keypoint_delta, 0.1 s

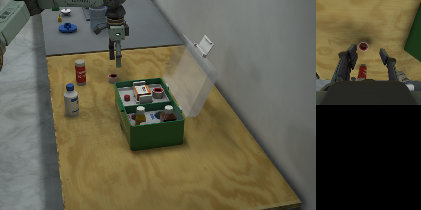R -142 775 1635, 1 100 0, 25 0 -97, 62. Base. Camera 883, 1 51 86, 100 -2 0

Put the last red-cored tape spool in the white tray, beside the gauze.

R487524517498500499498500499 B500500500
